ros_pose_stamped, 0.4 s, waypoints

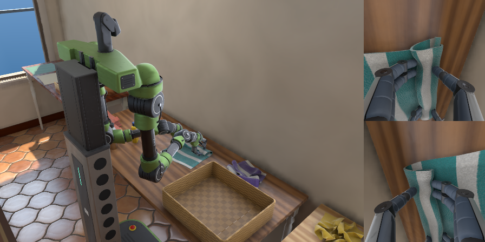R 577 -77 832, 45 0 -89, -89 0 -45, 30, tips 0 -24 145, 12 23 146, -12 23 146. L 553 84 831, 45 1 -89, 89 0 45, 30, tips 0 24 145, 12 -23 147, -12 -23 146. Base. Camera -564 -1196 1920, 57 66 -48, 76 -65 1
right_pose: {position: {x: 0.5766, y: -0.0772, z: 0.8320}, orientation: {x: -0.686, y: 0.689, z: -0.165, w: 0.166}}
right_gripper: {position: 0.0296}
right_thumb: {thumb_x: 0.0000, thumb_y: -0.0238, thumb_z: 0.1455}
right_index: {index_x: 0.0115, index_y: 0.0227, index_z: 0.1464}
right_middle: {middle_x: -0.0115, middle_y: 0.0231, middle_z: 0.1465}
left_pose: {position: {x: 0.5534, y: 0.0841, z: 0.8305}, orientation: {x: 0.688, y: 0.688, z: 0.166, w: 0.162}}
left_gripper: {position: 0.0300}
left_thumb: {thumb_x: 0.0000, thumb_y: 0.0242, thumb_z: 0.1452}
left_index: {index_x: 0.0115, index_y: -0.0229, index_z: 0.1466}
left_middle: {middle_x: -0.0115, middle_y: -0.0230, middle_z: 0.1464}
base: {forward: 0.0000, left: 0.0000, turn_left: 0.000}

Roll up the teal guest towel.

right_pose: {position: {x: 0.5742, y: -0.0779, z: 0.8484}, orientation: {x: -0.694, y: 0.698, z: -0.123, w: 0.126}}
right_gripper: {position: 0.0294}
right_thumb: {thumb_x: 0.0000, thumb_y: -0.0236, thumb_z: 0.1456}
right_index: {index_x: 0.0115, index_y: 0.0225, index_z: 0.1464}
right_middle: {middle_x: -0.0115, middle_y: 0.0227, middle_z: 0.1464}
left_pose: {position: {x: 0.5508, y: 0.0845, z: 0.8469}, orientation: {x: 0.696, y: 0.697, z: 0.122, w: 0.121}}
left_gripper: {position: 0.0299}
left_thumb: {thumb_x: 0.0000, thumb_y: 0.0245, thumb_z: 0.1452}
left_index: {index_x: 0.0115, index_y: -0.0229, index_z: 0.1465}
left_middle: {middle_x: -0.0115, middle_y: -0.0231, middle_z: 0.1464}
base: {forward: 0.0000, left: 0.0001, turn_left: 0.000}
